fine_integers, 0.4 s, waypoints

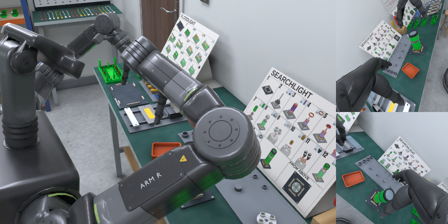R 437 9 1066, 0 0 -100, 100 0 0, 96, tips 15 -12 123, 21 106 124, 4 106 125, -13 107 122, -28 104 102. L 464 281 1036, -3 -10 -99, -64 77 -6, 96, tips 15 12 123, 21 -106 124, 4 -106 125, -13 -107 122, -28 -104 102. Base. Camera 33 -611 1533, 44 72 -53, 85 -52 0
43732,943,106575,-22226,-22197,47,9600,1495,-1204,12306,2111,10564,12424,395,10632,12533,-1254,10667,12163,-2815,10435,10223,46392,28115,103610,10365,-28977,1358,9600,1503,1197,12309,2111,-10565,12424,400,-10619,12530,-1256,-10691,12154,-2816,-10436,10223,0,0,0

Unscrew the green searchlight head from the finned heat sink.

43934,494,106528,-22093,-22166,-66,9600,1493,-1102,12357,2112,10463,12475,394,10481,12533,-1255,10516,12163,-2815,10334,10274,47399,23909,106172,7963,-30406,-19,9600,1502,1097,12359,2111,-10465,12474,400,-10468,12530,-1256,-10541,12154,-2816,-10336,10273,-17,-12,0
